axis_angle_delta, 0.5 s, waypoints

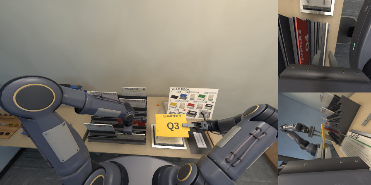R 364 -285 990, 2 99 -10, 42 -10 -90, 3. L 310 79 984, -1 0 -100, -100 1 1, 26. Base. Camera 54 3 1595, 71 4 -70, 5 -100 0

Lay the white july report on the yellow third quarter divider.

right position: 0.5 -1.0 -4.4; rotation: -0.11 0.99 -0.06 21.1; gripper: 0.0
left position: -0.1 0.2 -2.5; rotation: 0.59 -0.80 0.07 0.5
base: 0.0 0.0 0.0
